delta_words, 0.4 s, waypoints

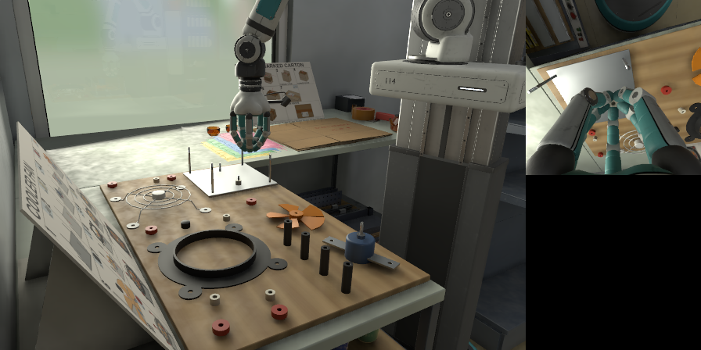R -30 302 1093, 0 100 0, -62 0 -78, 10, tips 0 -12 147, 12 -4 146, 8 11 147, -9 11 147, -13 -4 146. Base. Camera 1243, 0 33 94, 100 -1 0

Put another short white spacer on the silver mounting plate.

R left 84 down 30 away 72 cw 2 close 10t500509495i488504493m492489492r509491493l512502494 B500500500
